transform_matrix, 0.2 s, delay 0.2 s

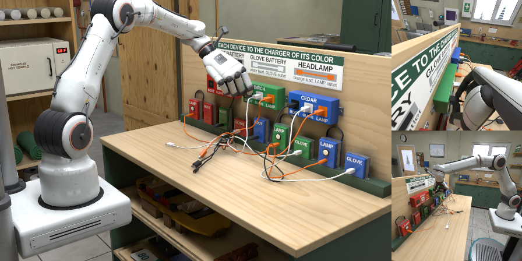R 750 87 197, 45 -5 -89, -15 -99 -2, 5, tips 22 47 154, 25 83 157, 9 64 89, -14 62 79, -31 59 72. Base. Camera -312 -1111 570, 55 78 -30, 81 -58 -2
matrix: 0.878 -0.154 0.453 0.750 -0.145 -0.988 -0.054 0.087 0.456 -0.018 -0.890 0.197; gripper: 0.005; thumb: 0.022 0.047 0.154; index: 0.025 0.083 0.157; middle: 0.009 0.064 0.089; ring: -0.014 0.062 0.079; little: -0.031 0.059 0.072
base: 0.000 0.000 0.000

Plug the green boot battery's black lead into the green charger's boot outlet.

matrix: 0.880 -0.150 0.451 0.751 -0.142 -0.989 -0.051 0.086 0.453 -0.019 -0.891 0.195; gripper: 0.013; thumb: 0.024 0.042 0.154; index: 0.025 0.091 0.157; middle: 0.009 0.062 0.098; ring: -0.014 0.060 0.086; little: -0.031 0.057 0.077
